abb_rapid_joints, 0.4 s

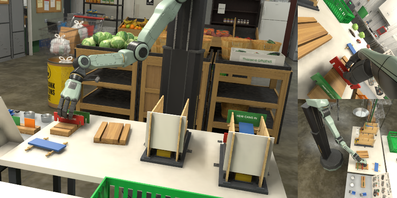R joints 24 32 57 24 -58 -60, 738 -213 67, 8 -18 -98, 91 42 0, 0, tips 21 52 147, 29 72 148, 4 68 150, -16 78 146. Torso joints 751. Base. Camera 1909 780 624, -86 -42 -29, -46 88 7
MoveAbsJ [24.2,32.1,56.6,24.5,-58.2,-60.2], vmax, fine, tool0;
g_MoveTo 0.0;
Set_thumb [21.3,52.1,146.8];
Set_index [28.9,72.2,148.3];
Set_middle [4.5,68.2,150.2];
Set_ring [-16.3,78.1,145.6];
Set_torso [751.2];
Set_base [0.0,0.0,0.0];

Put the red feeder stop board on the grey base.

MoveAbsJ [24.2,31.8,59.9,23.7,-61.0,-58.7], vmax, fine, tool0;
Set_thumb [24.3,84.0,129.4];
Set_index [27.4,56.1,141.9];
Set_middle [5.3,55.8,144.6];
Set_ring [-16.3,78.0,145.6];
